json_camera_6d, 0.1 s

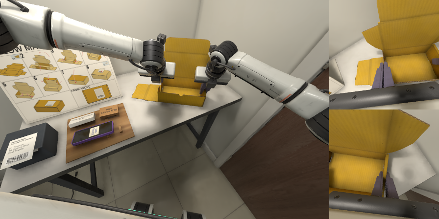R 195 -91 631, 6 30 95, 99 12 -10, 9. L -19 -142 593, 6 1 100, 99 10 -6, 1. Base. Head 9 49. Camera 1209, 0 -66 -75
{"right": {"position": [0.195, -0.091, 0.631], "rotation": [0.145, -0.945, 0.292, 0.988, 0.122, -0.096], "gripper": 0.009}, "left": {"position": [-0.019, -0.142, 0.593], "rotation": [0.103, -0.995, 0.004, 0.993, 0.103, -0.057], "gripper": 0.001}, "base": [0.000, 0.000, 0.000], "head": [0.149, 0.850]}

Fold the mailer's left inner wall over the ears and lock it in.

{"right": {"position": [0.208, -0.094, 0.633], "rotation": [0.107, -0.947, 0.301, 0.994, 0.105, -0.024], "gripper": 0.000}, "left": {"position": [-0.024, -0.121, 0.557], "rotation": [0.051, -0.996, -0.074, 0.997, 0.047, 0.057], "gripper": 0.000}, "base": [0.000, 0.000, 0.000], "head": [0.147, 0.849]}
